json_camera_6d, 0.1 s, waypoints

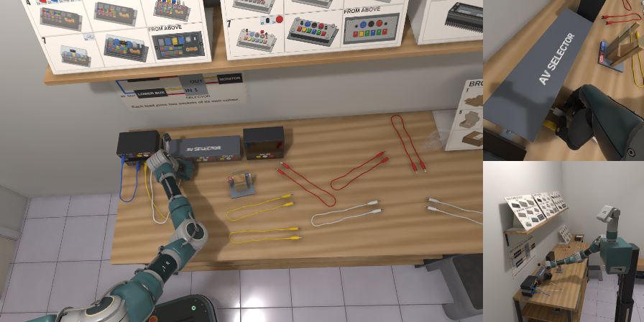R -254 36 1400, -31 18 93, 95 11 30, 0, tips 18 35 106, 19 55 108, 7 45 63, -10 43 56, -22 42 51. Base. Camera 1276, -10 -41 -91
{"arm": {"position": [-0.254, 0.036, 1.400], "rotation": [0.052, -0.977, 0.205, 0.949, 0.112, 0.295], "gripper": 0.000, "thumb": [0.018, 0.035, 0.106], "index": [0.019, 0.055, 0.108], "middle": [0.007, 0.045, 0.063], "ring": [-0.010, 0.043, 0.056], "little": [-0.022, 0.042, 0.051]}, "base": [0.000, 0.000, 0.000]}

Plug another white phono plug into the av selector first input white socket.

{"arm": {"position": [-0.256, 0.026, 1.403], "rotation": [0.059, -0.978, 0.198, 0.952, 0.115, 0.284], "gripper": 0.000, "thumb": [0.021, 0.057, 0.093], "index": [0.023, 0.035, 0.094], "middle": [0.007, 0.045, 0.063], "ring": [-0.011, 0.043, 0.056], "little": [-0.021, 0.041, 0.052]}, "base": [0.001, 0.001, 0.000]}
